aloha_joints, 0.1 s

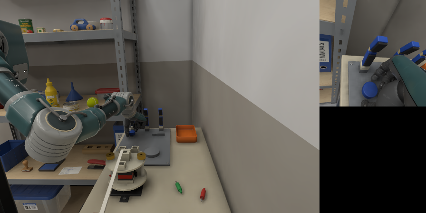R joints 43 34 -67 101 52 -51 23, 488 37 20, -16 19 -97, 77 64 0, 26, tips 15 18 124, 15 75 125, 6 44 74, -10 40 67, -21 39 60. Torso joints 813. Base. Camera 389 -793 397, 26 92 -30, 96 -29 -4
[0.752, 0.596, -1.169, 1.758, 0.902, -0.889, 0.409, 0.27, 0.015, 0.018, 0.124, 0.015, 0.075, 0.125, 0.006, 0.044, 0.074, -0.010, 0.040, 0.067, -0.021, 0.039, 0.060, 0.813, 0.000, 0.000, 0.000]

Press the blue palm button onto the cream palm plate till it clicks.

[0.751, 0.597, -1.169, 1.760, 0.900, -0.888, 0.410, 0.25, 0.015, 0.021, 0.124, 0.015, 0.073, 0.125, 0.006, 0.044, 0.074, -0.010, 0.040, 0.067, -0.021, 0.039, 0.060, 0.813, 0.000, 0.000, 0.000]
